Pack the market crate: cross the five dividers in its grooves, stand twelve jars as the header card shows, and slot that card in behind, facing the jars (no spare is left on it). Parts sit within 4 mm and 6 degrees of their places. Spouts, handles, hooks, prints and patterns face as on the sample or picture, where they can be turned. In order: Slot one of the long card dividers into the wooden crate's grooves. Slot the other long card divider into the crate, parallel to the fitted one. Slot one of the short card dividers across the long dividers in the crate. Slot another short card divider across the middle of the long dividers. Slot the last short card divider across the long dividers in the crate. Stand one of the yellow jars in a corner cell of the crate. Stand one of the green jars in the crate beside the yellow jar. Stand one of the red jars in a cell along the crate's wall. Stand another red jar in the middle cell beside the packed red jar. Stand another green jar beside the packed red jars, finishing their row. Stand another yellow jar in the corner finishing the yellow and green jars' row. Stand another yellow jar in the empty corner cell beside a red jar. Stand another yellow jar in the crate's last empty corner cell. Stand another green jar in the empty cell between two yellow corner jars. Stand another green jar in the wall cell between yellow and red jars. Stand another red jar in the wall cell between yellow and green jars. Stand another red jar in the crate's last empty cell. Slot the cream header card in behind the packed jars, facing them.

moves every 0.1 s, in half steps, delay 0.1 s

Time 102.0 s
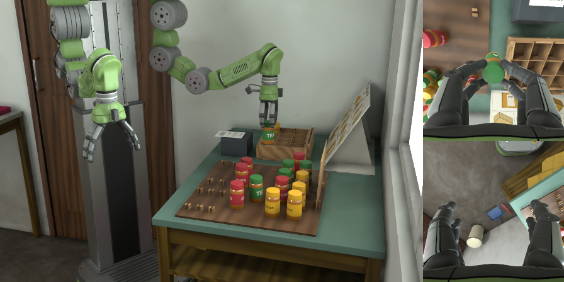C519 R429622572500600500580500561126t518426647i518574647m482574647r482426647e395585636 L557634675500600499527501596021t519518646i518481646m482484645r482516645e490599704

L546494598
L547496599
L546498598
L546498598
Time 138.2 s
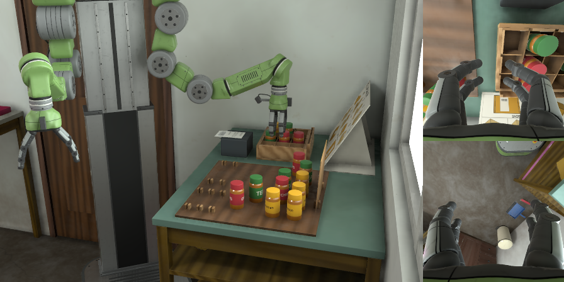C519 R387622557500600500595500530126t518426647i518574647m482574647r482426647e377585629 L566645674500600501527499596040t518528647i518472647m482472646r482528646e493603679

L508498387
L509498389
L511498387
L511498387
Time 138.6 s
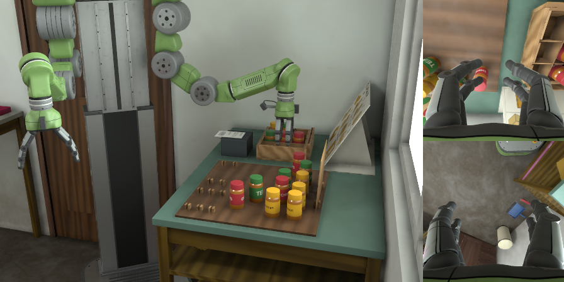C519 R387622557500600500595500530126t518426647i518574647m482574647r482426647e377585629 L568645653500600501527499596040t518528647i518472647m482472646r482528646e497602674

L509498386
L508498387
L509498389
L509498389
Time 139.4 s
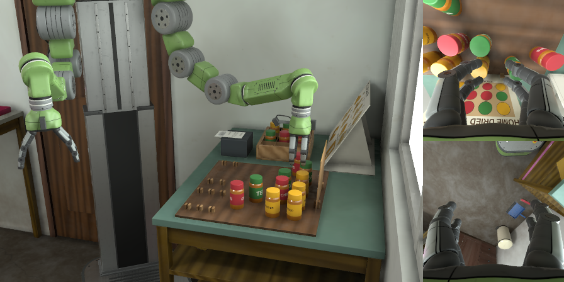C519 R387622557500600500595500530126t518426647i518574647m482574647r482426647e377585629 L573645606500600501527499596040t518528647i518472647m482472646r482528646e512595651

L502498479
hold
L499496502
hold
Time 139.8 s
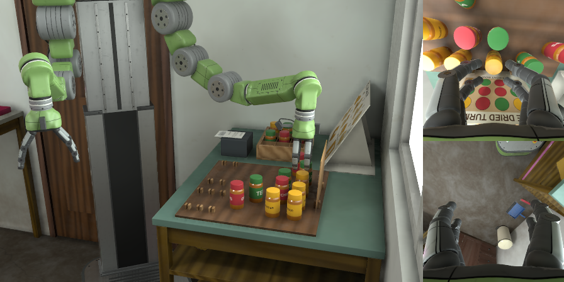C519 R387622557500600500595500530126t518426647i518574647m482574647r482426647e377585629 L574645599500600500527500596040t518528647i518472647m482472646r482528646e514592647

L499500502
L502512501
L502524501
L502536501
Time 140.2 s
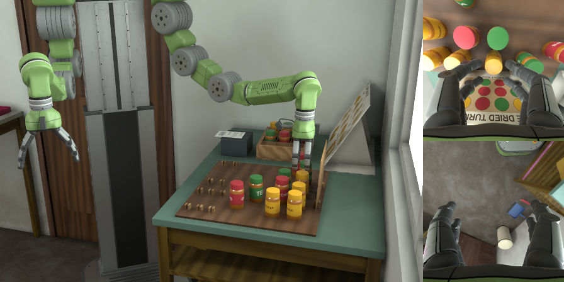C519 R387622557500600500595500530126t518426647i518574647m482574647r482426647e377585629 L575646599500600500527500596040t518528647i518472647m482472646r482528646e514592647

L499540502t500497500i500503500m500502500r500498500
L499532502t500492500i500508500m500508500r500492500
L499520502t500488500i500512500m500511500r500489500
L499508502t500489500i500511500m500511500r500489500
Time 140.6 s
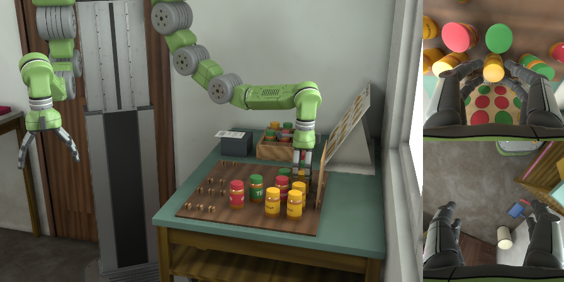C519 R387622557500600500595500530126t518426647i518574647m482574647r482426647e377585629 L575654599500600500527500596034t518525647i518475647m482474646r482525646e514594647

L496504502t500498499i500504499m500504499r500496499
Lt500495497i500509495m500508496r500492496
Lt500490495i500517492m500515493r500486493
Lt500491496i500514494m500513495r500487495
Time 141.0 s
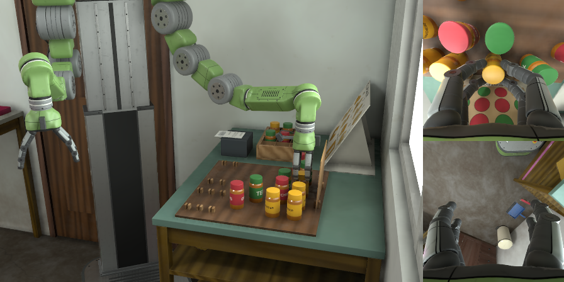C519 R387622557500600500595500530126t518426647i518574647m482574647r482426647e377585629 L575655599500600500527500596022t518519646i518481646m482481646r482519646e514594647

Lt500494498i500510497m500509497r500491497
hold
hold
L499484502
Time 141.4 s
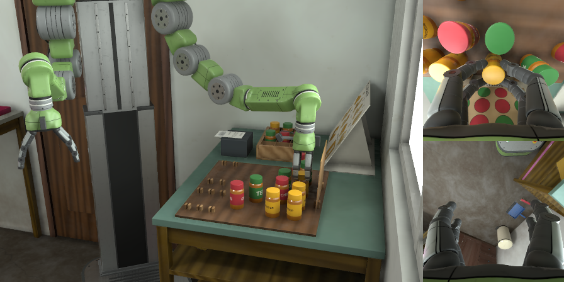C519 R387622557500600500595500530126t518426647i518574647m482574647r482426647e377585629 L575655599500600500527500596020t519518646i518482645m482482645r482518645e514594647

L499466502
L499434502
L498410503
L498404513t500492497i500512495m500511496r500489496
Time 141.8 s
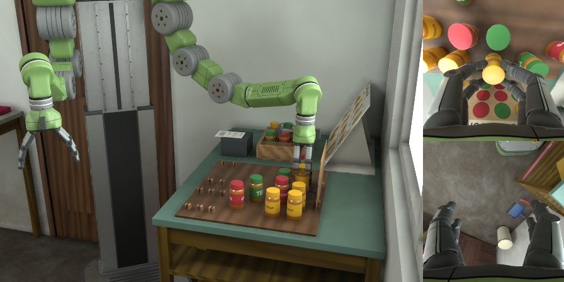C519 R387622557500600500595500530126t518426647i518574647m482574647r482426647e377585629 L575647599500600500527500596020t519518646i518482646m482482645r482518645e514593647

L497416529t500491496i500514494m500513495r500487495
L500436558t500489496i500516494m500514495r500485495
L504454584r500485494
L508474604
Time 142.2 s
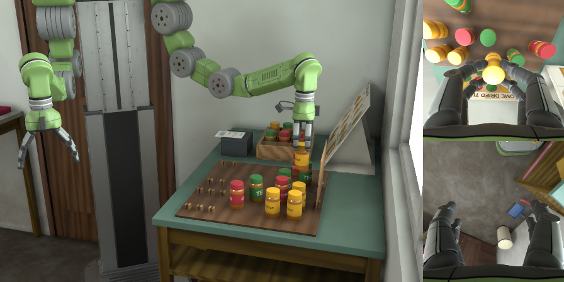C519 R387622557500600500595500530126t518426647i518574647m482574647r482426647e377585629 L575632607501600500527500596019t519517645i518483645m482483645r482518645e514589649

L511486610t499490496
L513496614
L514498615
L516498614
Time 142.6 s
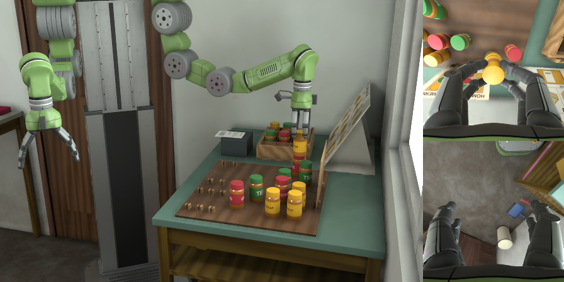C519 R387622557500600500595500530126t518426647i518574647m482574647r482426647e377585629 L577629630500600499527501596019t519517645i518483645m482482645r482518645e511591660

L517498612
L515498611
L514498613
L514498613
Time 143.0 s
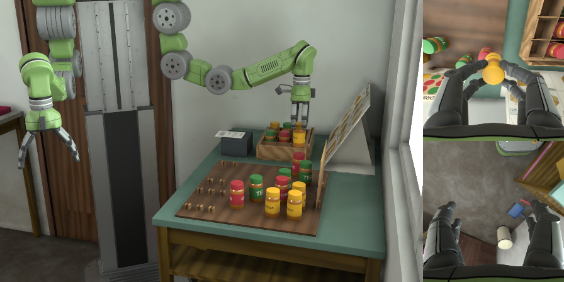C519 R387622557500600500595500530126t518426647i518574647m482574647r482426647e377585629 L581629653500600499528501596019t519517645i518483645m482482645r482518645e510591670

L516498614
L517496612
L518496610
L519498609
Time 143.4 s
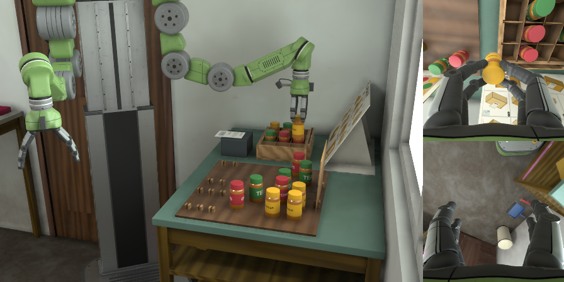C519 R387622557500600500595500530126t518426647i518574647m482574647r482426647e377585629 L584629676500600499527501596019t519517645i518483645m482482645r482518645e511590679

L522498608
Re500502500 L525500610e523476542
L526502609
L529502608
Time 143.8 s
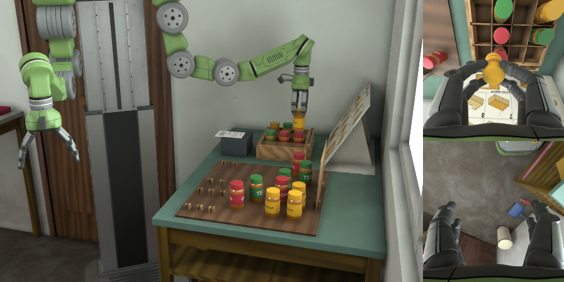C519 R387622557500600500595500530126t518426647i518574647m482574647r482426647e377585629 L589630699499600500527501596019t519517645i518483645m482482645r482518645e515588688

L530506606
L531506602
L527510593
L520508571
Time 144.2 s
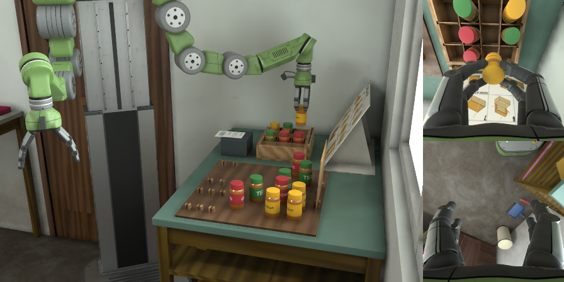C519 R387622557500600500595500530126t518426647i518574647m482574647r482426647e377585629 L596632722499600500528501596019t519517645i518483645m482482645r482518645e524582700

L513506545
L506500521
hold
hold
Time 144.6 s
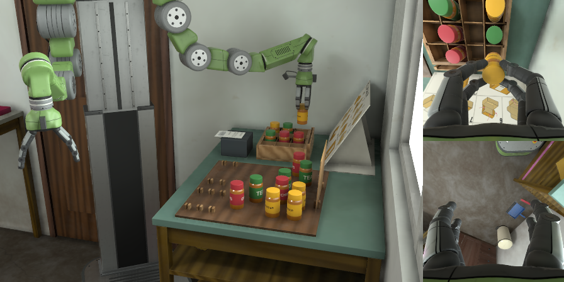C519 R387622557500600500595500530126t518426647i518574647m482574647r482426647e377585629 L598633729500600500527500596019t519517645i518483645m482482645r482518645e526581703

hold
hold
L499498502
L499506502i501515494m501515494r501485494
L496518502
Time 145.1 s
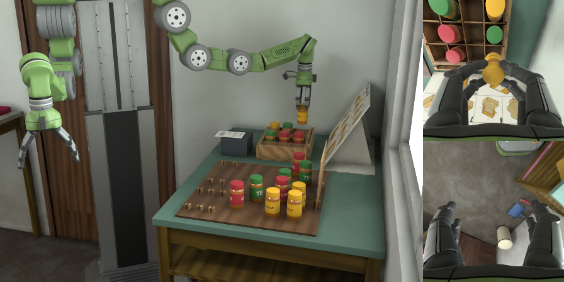C519 R387622557500600500595500530126t518426647i518574647m482574647r482426647e377585629 L598633729500600500527500596019t519517645i518483645m482482645r482518645e526581703

L494542501
L496568502
L497580501
L497572501
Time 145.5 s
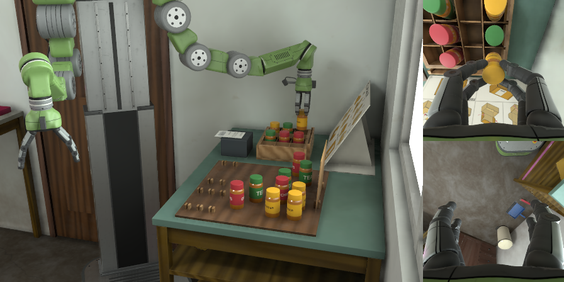C519 R387622557500600500595500530126t518426647i518574647m482574647r482426647e377585629 L598642729500600500527500596019t519517645i518483645m482483645r482518645e526584703

L497554501
L497534501
L497520501
L497508501
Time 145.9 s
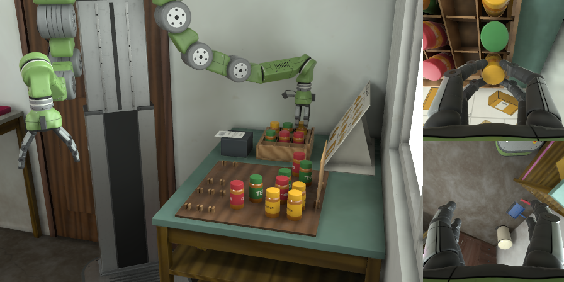C519 R387622557500600500595500530126t518426647i518574647m482574647r482426647e377585629 L598655729500600500527500596019t519517645i518483645m482483645r482518645e525588703

L497502501t500495498i501508497m501507497r501492497
Lt500501500i500501500m500501500r500500501
Li500499500m500499500r500501500
Lt500501500i500499500m500499500r500501500
Lt500502500i500498500m500498500r500502500
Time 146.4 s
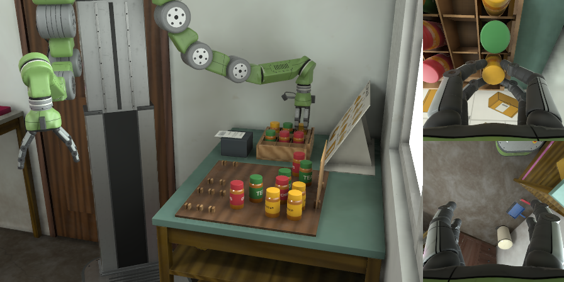C519 R387622557500600500595500530126t518426647i518574647m482574647r482426647e377585629 L598655729500600500527500596022t519519645i518481646m482481645r482519645e525588703

Lt500503500i500497500m500497500r500503500
Lt500508500i500492500m500492500r500508500
L499498502t500507501i500491501m500492501r500509501
L499496502i500494501r500506501
L499488502m500498501r500502501
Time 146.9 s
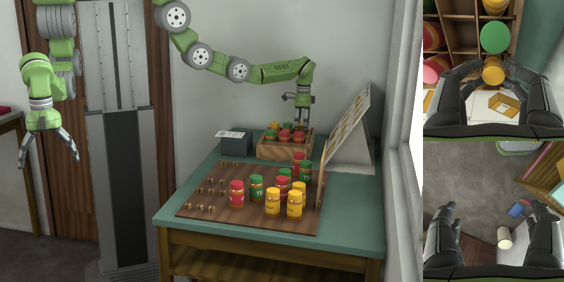C519 R387622557500600500595500530126t518426647i518574647m482574647r482426647e377585629 L598656729500600500527500596035t519526646i518474646m482475646r482526646e525588703

L497474501
L496460499
L493452493
L485456476500502500500t500499500i500503500m500502500r500497500
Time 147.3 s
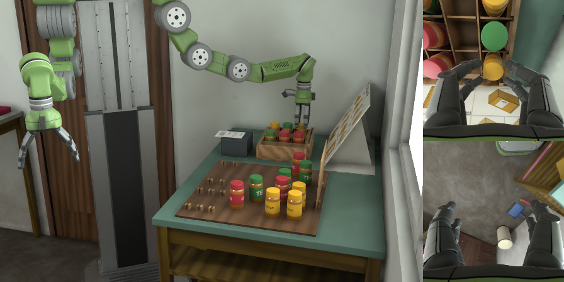C519 R387622557500600500595500530126t518426647i518574647m482574647r482426647e377585629 L598651729500600500527500596040t519528646i518472647m482472646r482528647e525587703

L476470450t500494499i500509498m500508498r500491498
L466486425499502502500t500498500i500503500m500502500r500497500
L466494403499502502500i500499500m500499500r500501500
L466498393500504500500t500502501m500497501
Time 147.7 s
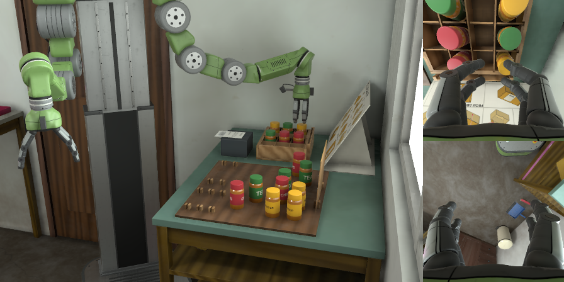C519 R387622557500600500595500530126t518426647i518574647m482574647r482426647e377585629 L594645719500600500528500596030t519524646i518477646m482477646r482522646e520590698

L467500391
L467500391499502502500
L467500391499502502500
L467500391499504502500
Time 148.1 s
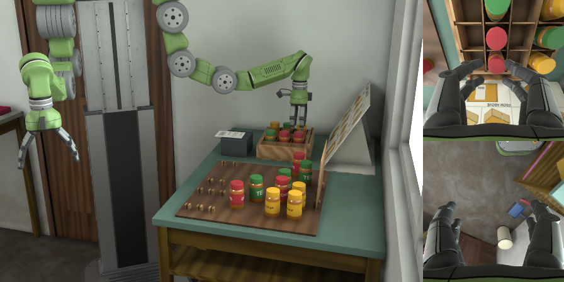C519 R387622557500600500595500530126t518426647i518574647m482574647r482426647e377585629 L588645696501600501530499595036t519526647i518474646m482474646r482526646e512596687

L467500391
L468498392497502501500
L467498391497502501500
L466498393
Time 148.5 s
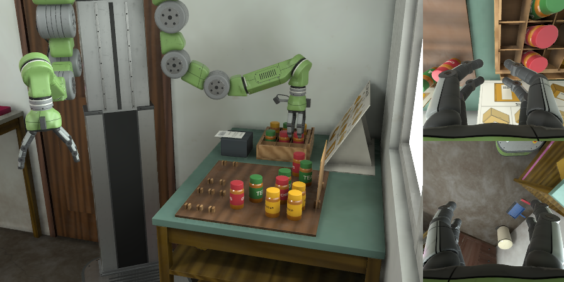C519 R387622557500600500595500530126t518426647i518574647m482574647r482426647e377585629 L581645670500600500532499595036t519526647i518474646m482474646r482526646e505599677

L466498393500504500500
L467498391
L467500391
L467498391497502501500
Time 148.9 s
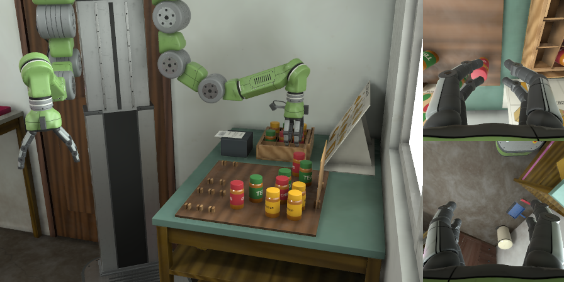C519 R387622557500600500595500530126t518426647i518574647m482574647r482426647e377585629 L575645650500600501534499594036t519526647i518474646m482474646r482526646e503600672

L468498392497504501500
L471498392
L480498393498502499500
L486498392498502499500
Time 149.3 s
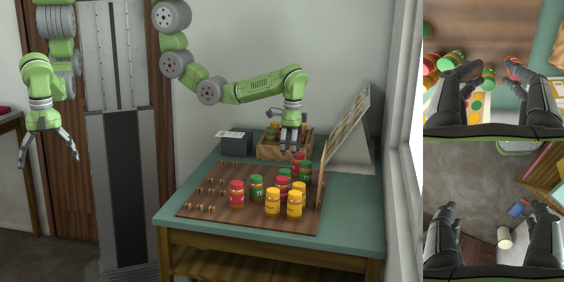C519 R387622557500600500595500530126t518426647i518574647m482574647r482426647e377585629 L570645627500600501536499593036t519526647i518474646m482474646r482526646e503599663

L489498390498504499500
L493496387
L495496389497502501500
L497496390497502501500
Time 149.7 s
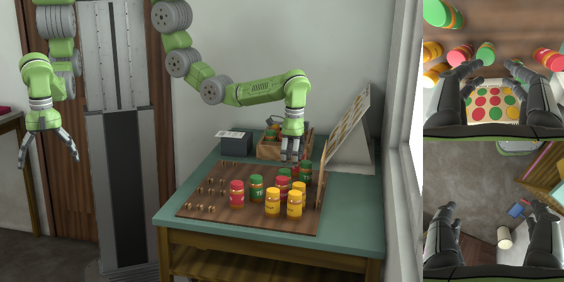C519 R387622557500600500595500530126t518426647i518574647m482574647r482426647e377585629 L568645601500600501538499593036t519526647i518474646m482474646r482526646e509593647

L499496393498504499500
L499496411
L501496438
L501498467498502499500
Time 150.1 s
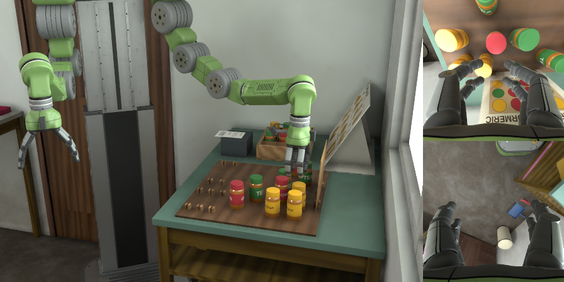C519 R387622557500600500595500530126t518426647i518574647m482574647r482426647e377585629 L568645582500600501539499592036t519526647i518474646m482474646r482526646e513586636

hold
hold
hold
L499496502
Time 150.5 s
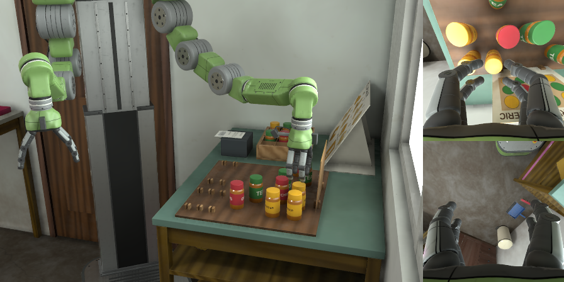C519 R387622557500600500595500530126t518426647i518574647m482574647r482426647e377585629 L568645577500600501540499592036t519526647i518474646m482474646r482526646e514583633

L499504502
L500516500
L499528502
L501532503498500499500
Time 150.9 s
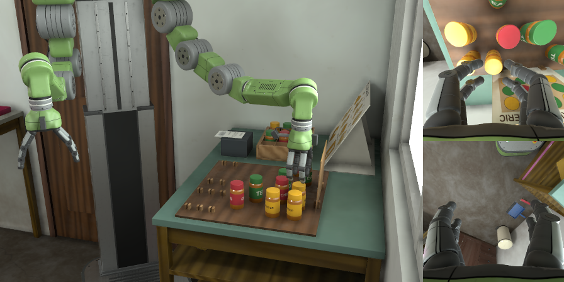C519 R387622557500600500595500530126t518426647i518574647m482574647r482426647e377585629 L568647577500600501540499592036t519526647i518474646m482474646r482526646e515583633

L498532503t500494499i500505500m500505500r500495500
L498522503t500488499i500510500m500511500r500489500
L499512502t500489500i500511500m500511500r500489500
Lt500498499i500504499m500504499r500496499
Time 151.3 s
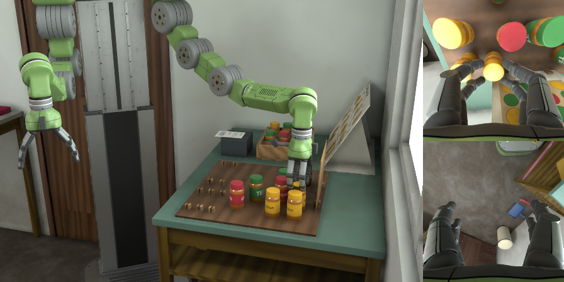C519 R387622557500600500595500530126t518426647i518574647m482574647r482426647e377585629 L568654577500600500540500592022t519518646i518480646m482480647r482520647e515584633

L498502503t499496498i500508497m500509496r500493497
Lt499490495i500515493m500516493r500485493
Lt500488495i500517493m500518493r500483493
L499500502i500515494
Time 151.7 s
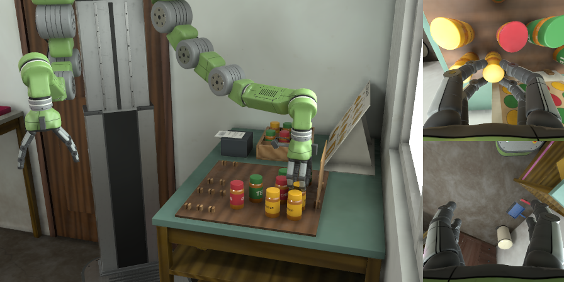C519 R387622557500600500595500530126t518426647i518574647m482574647r482426647e377585629 L568654577501600500540500592019t519517646i518482645m482482646r482518646e515584633

Lm500516494
Lt499490496
hold
L498490503t499492497i500512496m500513495r500488495
L498476503t499491496i500514495m500515494r500486494
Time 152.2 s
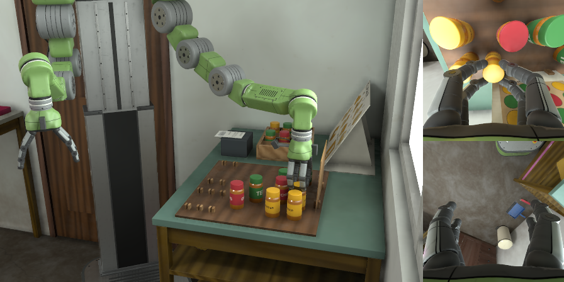C519 R387622557500600500595500530126t518426647i518574647m482574647r482426647e377585629 L568654577500600500540500592018t519516645i518483645m482483645r482517645e515584633

L499448502t499492497i500512496m500513495r500487495
L498416503t500494498i500509497m500510497r500490497
L496398514500506500500i500510496m500511496
L492400531500516500500t500492497i500512495m500513495r500487495
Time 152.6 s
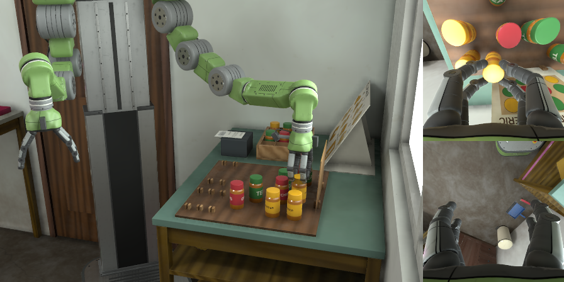C519 R387622557500600500595500530126t518426647i518574647m482574647r482426647e377585629 L569642578501600500540500591018t519517645i518482645m482483646r482517646e514583634

L491422554502524501500t499490496i500514495m500515494r500485494
L489450577502532501500t499489496i500515495m500516494r500484494
L492474595502536501500
L497490609502538501500
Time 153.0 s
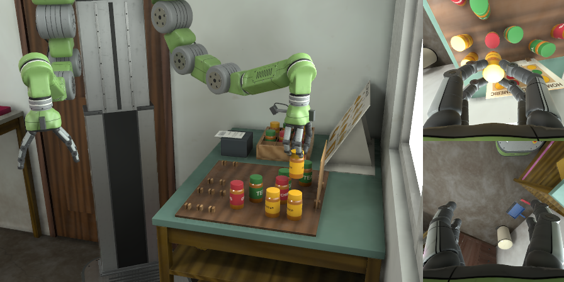C519 R387622557500600500595500530126t518426647i518574647m482574647r482426647e377585629 L567629587501600499554500584018t519516645i518483645m482483645r482517645e512584640

L503496615502538501500
L505500619502538501500
L507498620502538501500
L505500619502540501500
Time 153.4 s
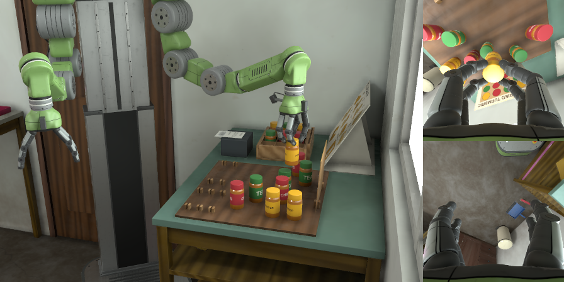C519 R387622557500600500595500530126t518426647i518574647m482574647r482426647e377585629 L567628610501600499574500567017t519516645i518483645m482483645r482517645e507588654

L506500617502540501500
L505500619502538501500
L509498616503538499500
L517500615503538499500
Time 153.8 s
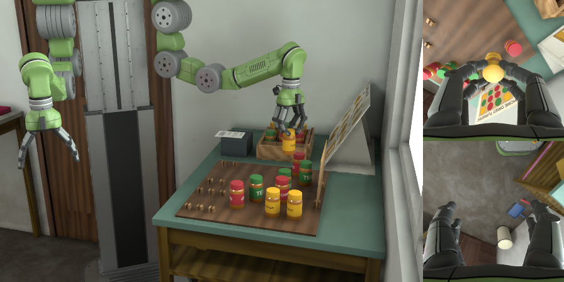C519 R387622557500600500595500530126t518426647i518574647m482574647r482426647e377585629 L568628634500600499590500544017t519516645i518483645m482483645r482517645e502588666

L526500613502538501500
L531502612502538501500
L537504611503538499500
L541506609501538498500
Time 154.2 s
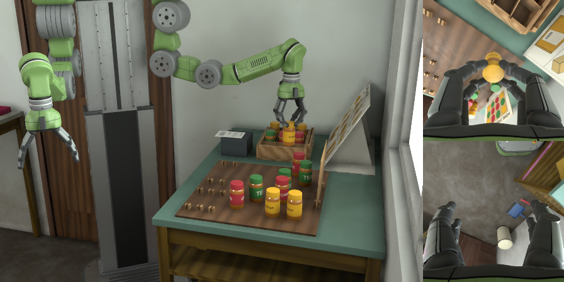C519 R387622557500600500595500530126t518426647i518574647m482574647r482426647e377585629 L573628657500600499598500519017t519516645i518483645m482483645r482517645e501586675

L543506605501538498500
L544510599501536498500
L540510584501536498500
L529508558501538498500
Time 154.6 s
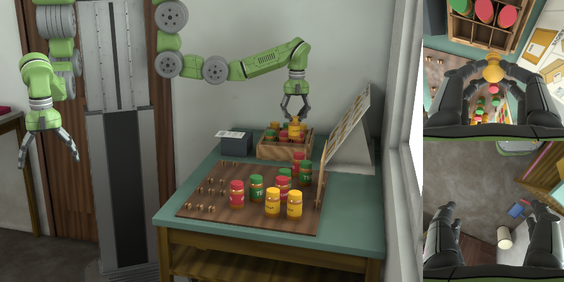C519 R387622557500600500595500530126t518426647i518574647m482574647r482426647e377585629 L583631681500600500599500489017t519516645i518483645m482483645r482517645e509583683

L515504532501530498500
L504500512
hold
L497496501501500498500
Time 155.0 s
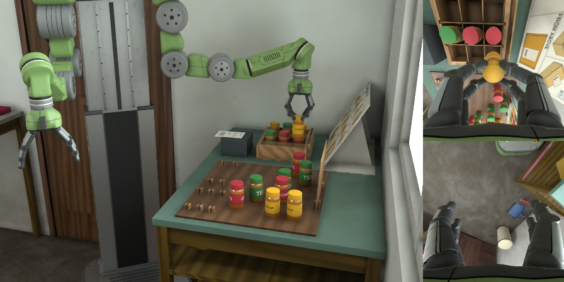C519 R387622557500600500595500530126t518426647i518574647m482574647r482426647e377585629 L586632687500600500596500472017t519516645i518483645m482483645r482517645e510582684

hold
L496506502
L496518502
L496542502
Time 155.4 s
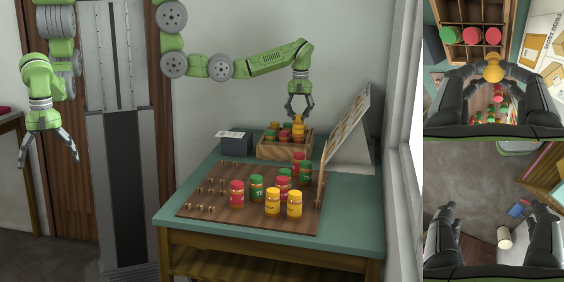C519 R387622557500600500595500530126t518426647i518574647m482574647r482426647e377585629 L586632687500600500596500472017t519516645i518483645m482483645r482517645e510583684

L497568501
L496580499
L497570501
L497552501
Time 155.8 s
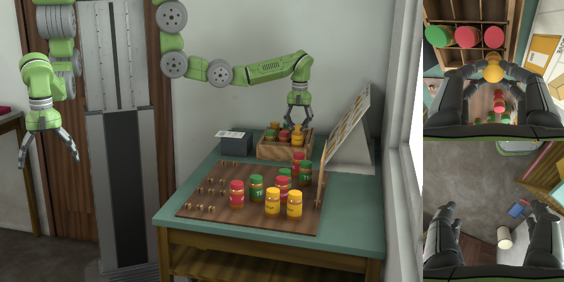C519 R387622557500600500595500530126t518426647i518574647m482574647r482426647e377585629 L586647687500600500596500472017t519516645i518483645m482483645r482517645e509590684

L499532502
L497518501
L497508501
L497504501t500495498i500508497m500508497r500492497
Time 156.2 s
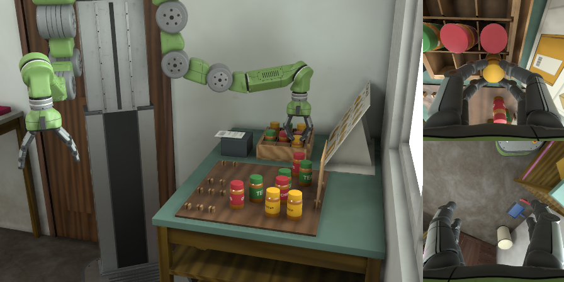C519 R387622557500600500595500530126t518426647i518574647m482574647r482426647e377585629 L586654687500600500596500472017t519516645i518483645m482483645r482517645e509593684

L497500501t500501500i500501500m500501500r500499500
Li500499500m500499500r500501500
Lt500501500i500498500m500498500r500501500
Lt500502500i500498500m500498500r500502500
Lt500503500i500497500m500497500r500502500
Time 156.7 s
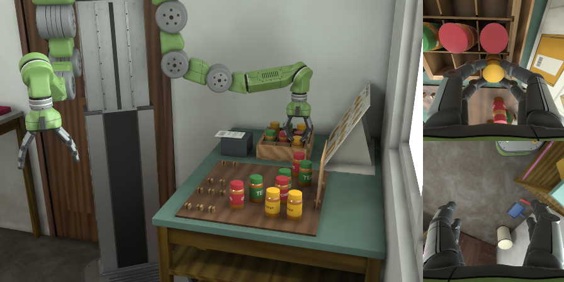C519 R387622557500600500595500530126t518426647i518574647m482574647r482426647e377585629 L586654687501600500596499472021t519518645i518481646m482481646r482519646e509593684

Lt499509500i500492500m500492500r500508500
Lt499510501i500491501m500491501r500510501
Lt499507501i500494501m500494501r500507501
L499496502t500502501
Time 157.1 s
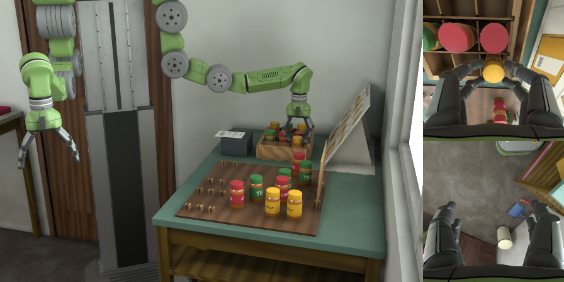C519 R387622557500600500595500530126t518426647i518574647m482574647r482426647e377585629 L586654687500600500596500472038t518527646i518473646m482474646r482527646e509593684

L499486502
L499472502
L495460497
L492456487500498500500
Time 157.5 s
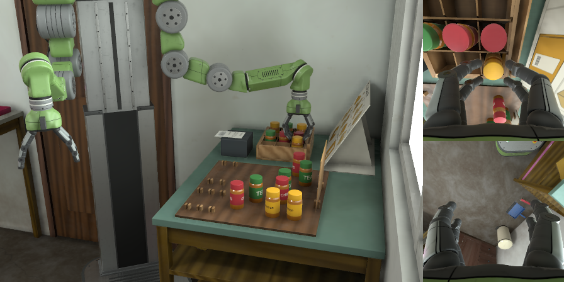C519 R387622557500600500595500530126t518426647i518574647m482574647r482426647e377585629 L586651687501600500596499472040t518528647i518472647m482472647r482528647e509592684

L483466460500492500500
L473480429499484502500
L465492405499478502500
L462496395500476500500
